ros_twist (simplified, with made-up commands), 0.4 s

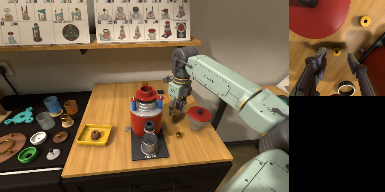R 725 -153 58, -1 0 -100, -64 77 1, 48. Base. Head -1 35. Camera 244 -2 475, 82 -1 -57, -2 -100 0

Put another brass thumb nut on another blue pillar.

twist: {linear: {x: 0.001, y: -0.001, z: -0.026}, angular: {x: 0.00, y: 0.00, z: 0.06}}
gripper: {position: 0.048}
cmd_vel: {linear: {x: 0.000, y: 0.000}, angular: {z: 0.000}}
head: {pan: 0.00, tilt: 0.00}
